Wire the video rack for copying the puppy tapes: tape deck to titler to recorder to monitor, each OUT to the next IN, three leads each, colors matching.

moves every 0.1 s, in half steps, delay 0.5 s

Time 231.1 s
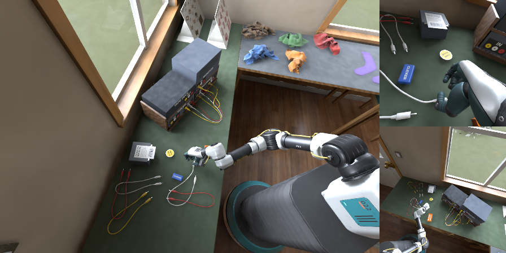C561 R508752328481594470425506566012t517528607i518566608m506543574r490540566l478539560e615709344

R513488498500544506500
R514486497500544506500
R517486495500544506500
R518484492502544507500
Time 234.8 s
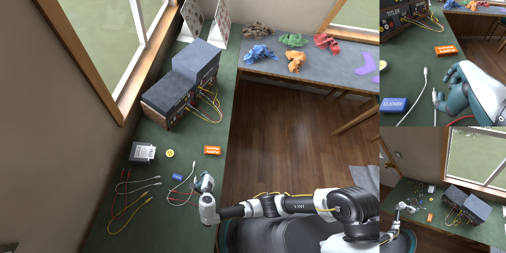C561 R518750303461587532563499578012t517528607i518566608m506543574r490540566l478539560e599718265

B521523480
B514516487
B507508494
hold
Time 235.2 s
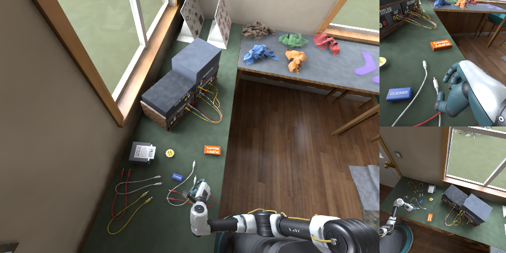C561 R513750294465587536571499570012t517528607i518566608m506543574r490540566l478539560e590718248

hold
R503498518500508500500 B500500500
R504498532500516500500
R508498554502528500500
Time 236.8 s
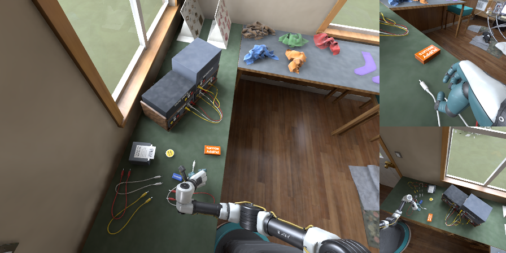C561 R515750315485587548596500529012t517528607i518566608m506543574r490540566l478539560e572709256

R492514527
R484532553
R484546559
R489548539
R495542516500498502500
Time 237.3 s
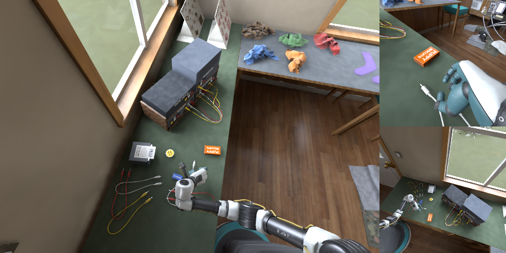C561 R516750317487587548597500525012t517528607i518566608m506543574r490540566l478539560e571708257

R498534504
R502524498
R502516498
R502508498
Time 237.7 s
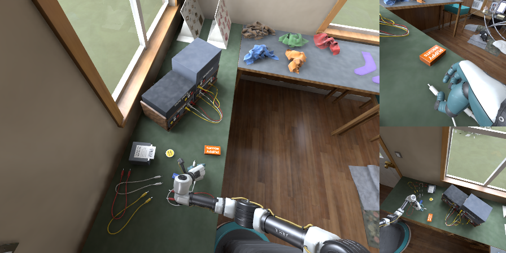C561 R514755325488587549597500525012t517528607i518566608m506543574r490540566l478539560e565704259

R504506498
hold
hold
Rt500505500i500495500
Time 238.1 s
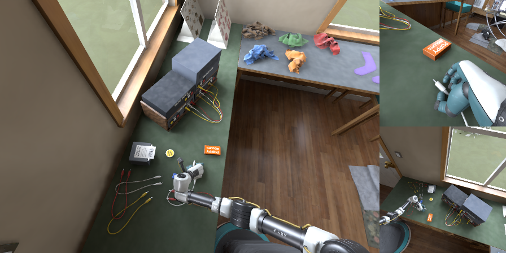C561 R513763327487587548597500526012t517528607i518566608m506543574r490540566l478539560e560701258

R502502498
hold
Ri501496500
Ri501496500
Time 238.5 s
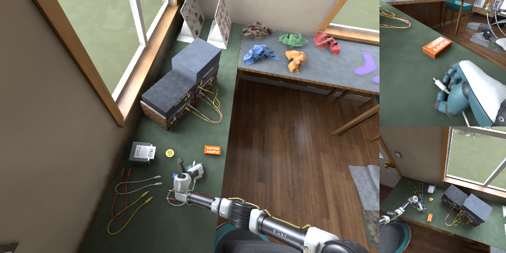C561 R513764327486586549597501526011t517528606i518566608m506543574r490540566l478539560e560701257

Ri500496500
Rt500499500i500499500
Rt500503498i500497498m500500498r500501498l501501498
Rt501507497i501494497m500500497r500500497l501500497
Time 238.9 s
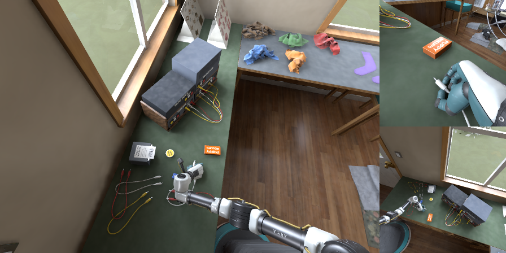C561 R513764328487586549597500526005t518532606i518562607m506543574r490540566l478539560e559701257

Ri501494497m500500497r500500497l501500497
Rt500508497i501492497m500500497r500500497l501500497
Rm500500497r500500497
Rm500500497r500500497l500500498
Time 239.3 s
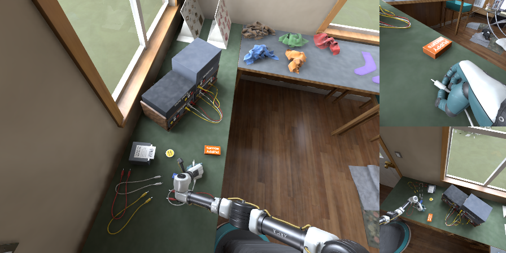C561 R513765328486586549597501526004t518533606i519559607m506543574r490540566l479539560e559701257

Rm500500497r500500497l500500498
Rm500500497l500500498
hold
R502490496502500500500m500500497r500501498l500501498
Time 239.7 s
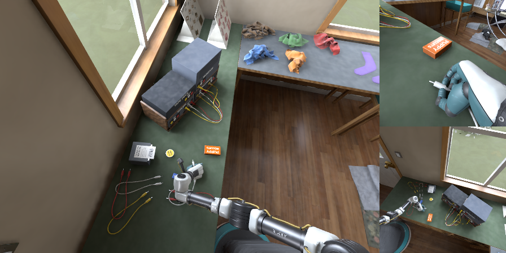C561 R513765328487586549597500526000t518535604i519557606m506543569r490540561l479539556e559701257

R502470494508498497500
R502440494518498499500t501506498i501493497m500501498
R504414494524496502500t501503499i501496498r499501499l500501499
R503400492528494506500t501502500i501496499m500501499
R504394494528490506500t501503499i501496498r499502499l500501499
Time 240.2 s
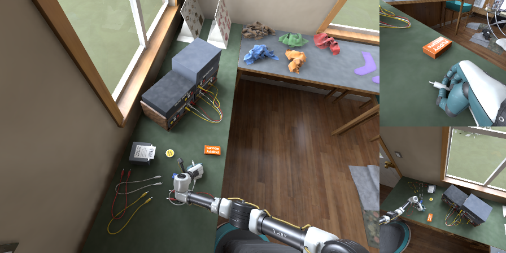C561 R513765328487586549597500526000t517536605i519558606m506543566r490540559l479539553e559701257

R501396492527490508500t501505498i501495497
R502396494525488510500t501506497i501494497
R502398494525488512500t501507496i501493496
R502396494523488512500t501508496i501492496
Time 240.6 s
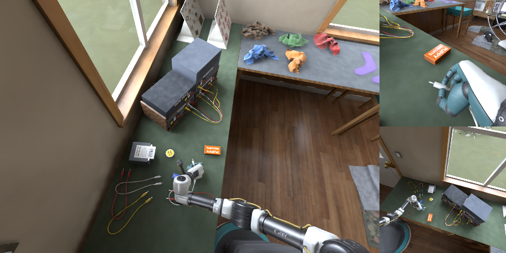C561 R513756327486582556596498527000t517535605i518557607m506544563r490541557l479541552e564704257

R502396494523488510500
R499396492521486511500t501509497i502491496
R501396492521486511500
R502396494519486513500
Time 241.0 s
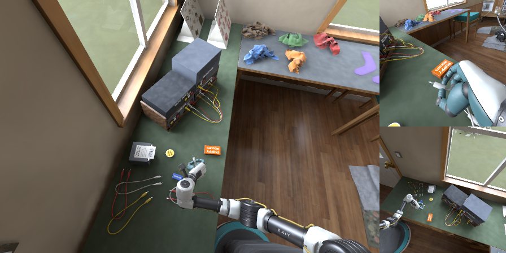C561 R513736326478570568594498533001t518535605i519557607m506545563r490543556l478542551e573708259

R502396494519486511500t501506497i500494496
R502396494519488511500t501503499i500496498
R499396492517488511500
R500396494517488511500
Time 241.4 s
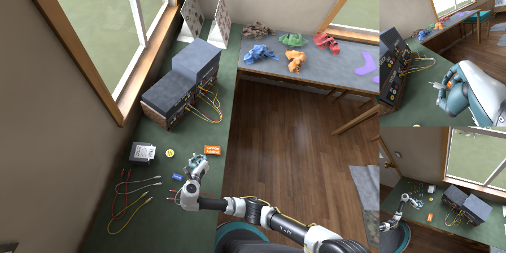C561 R512716326467557575591499541001t517535605i519557607m506545563r490543556l478542551e579709262

R500396494515486511500t501504498m500500501
R502394494515488511500
R502394494513488511500
R502394494511488511500
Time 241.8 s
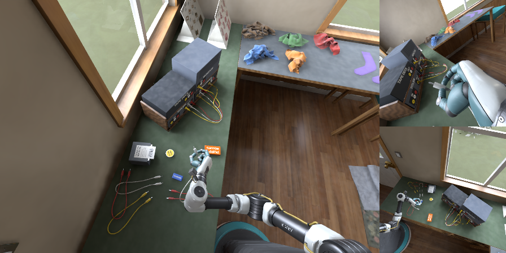C561 R512697325456545577587500549001t517535606i518557608m506545563r490543556l478542551e581708266

R500396494511486511500
R500396494509486511500
R500394496509488511500
R502396496507488512500
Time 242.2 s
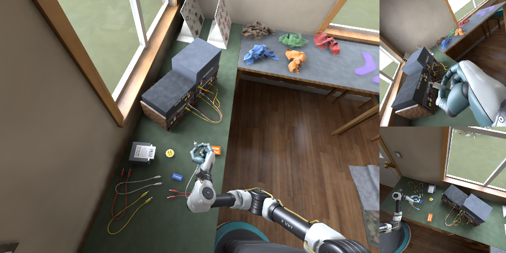C561 R511677324447534577582501557001t517535606i519557608m506545563r490543556l478542551e581705271

R502394496507486510500
R502394496507486510500
R502392498507486510500
R500396498505484510500
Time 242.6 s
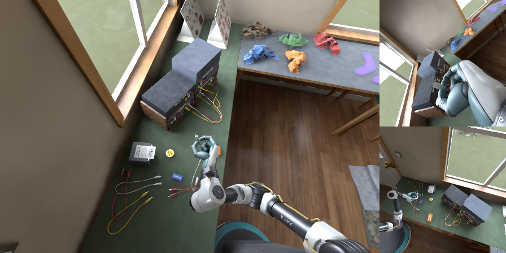C561 R511657323438525574577503564001t517535606i519557608m506545564r490543556l478542551e577699277

R502394498505482510500
R502394496503482510500
R502400496503484508500
R500412496502484506500
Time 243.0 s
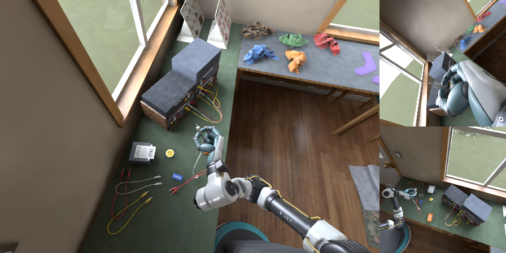C561 R510637323430518569571505570001t517535606i519557608m506545564r490543556l478542551e572691283

R500432496502486506500i500496497l500500501
R502450498502490504500
R504468498502494504500t502506498i501495497
R502482498t502504498i501496498l501500500
